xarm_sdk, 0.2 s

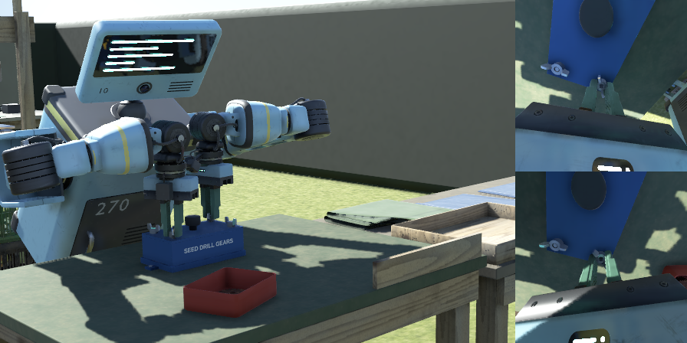R 418 -88 87, -1 0 -100, 87 50 0, 16. L 342 80 91, 1 0 -100, -99 -14 -1, 16. Base. Camera 1896 -1136 490, -74 65 -15, 66 75 -2
right.set_servo_cartesian([418.0, -87.7, 87.4, -179.8, -0.4, 119.7])
right.set_gripper_position(121)
left.set_servo_cartesian([341.7, 80.2, 90.8, -179.6, 0.2, -81.7])
left.set_gripper_position(122)
base.move(0.0, 0.0, 0.0)

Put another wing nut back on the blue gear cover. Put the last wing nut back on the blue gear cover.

right.set_servo_cartesian([417.4, -86.6, 84.4, -179.4, -0.6, 93.2])
right.set_gripper_position(0)
left.set_servo_cartesian([342.5, 78.9, 87.8, -180.1, 0.3, -108.2])
left.set_gripper_position(1)
base.move(0.1, 0.1, 0.0)
